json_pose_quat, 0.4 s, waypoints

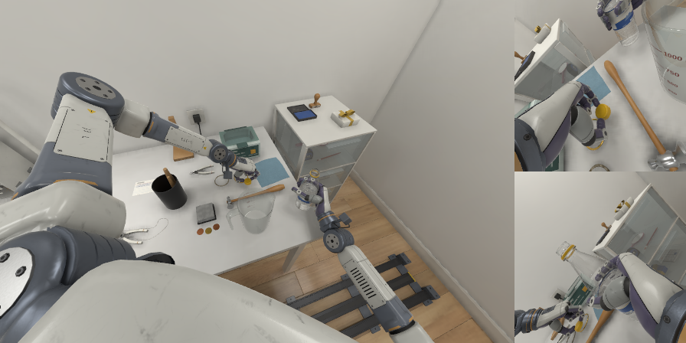R 543 32 113, 24 97 4, 97 -24 7, 29, tips 16 13 126, 20 62 123, 4 52 125, -12 55 121, -28 67 109. L 532 250 33, -1 0 -100, -67 74 0, 14, tips 14 -27 107, 17 -66 108, 6 -46 62, -11 -43 55, -22 -42 51. Base. Camera 121 30 633, 60 25 -76, 39 -92 0
{"right": {"position": [0.543, 0.032, 0.113], "rotation": [0.426, -0.530, -0.445, -0.583], "gripper": 0.029, "thumb": [0.016, 0.013, 0.126], "index": [0.020, 0.062, 0.123], "middle": [0.004, 0.052, 0.125], "ring": [-0.012, 0.055, 0.121], "little": [-0.028, 0.067, 0.109]}, "left": {"position": [0.532, 0.250, 0.033], "rotation": [0.004, 0.358, -0.934, 0.001], "gripper": 0.014, "thumb": [0.014, -0.027, 0.107], "index": [0.017, -0.066, 0.108], "middle": [0.006, -0.046, 0.062], "ring": [-0.011, -0.043, 0.055], "little": [-0.022, -0.042, 0.051]}, "base": [0.000, 0.000, 0.000]}

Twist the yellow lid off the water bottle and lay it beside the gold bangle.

{"right": {"position": [0.543, 0.032, 0.111], "rotation": [0.429, -0.530, -0.443, -0.582], "gripper": 0.014, "thumb": [0.015, 0.033, 0.125], "index": [0.020, 0.053, 0.121], "middle": [0.004, 0.050, 0.124], "ring": [-0.012, 0.054, 0.120], "little": [-0.027, 0.064, 0.108]}, "left": {"position": [0.533, 0.250, 0.007], "rotation": [0.002, 0.358, -0.934, 0.001], "gripper": 0.000, "thumb": [0.014, -0.034, 0.103], "index": [0.019, -0.056, 0.104], "ring": [-0.010, -0.043, 0.056], "little": [-0.021, -0.041, 0.051]}}
